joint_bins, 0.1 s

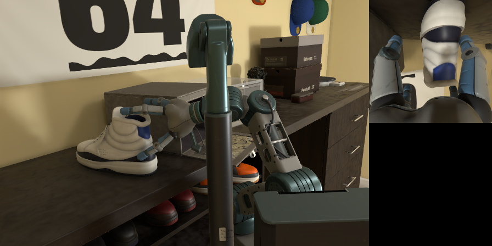R joints -29 5 -63 112 -66 40 -6, 203 356 1232, 31 91 -28, -60 41 68, 160, tips 0 -93 158, 94 0 157, 0 93 158, -93 0 158. Torso joints 456. Camera -573 203 1456, 96 5 -27, 3 -100 -6

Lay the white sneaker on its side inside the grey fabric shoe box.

117 136 130 120 126 141 136 255 128 128 128 128 128 128 128 128 128 128 128 128 128
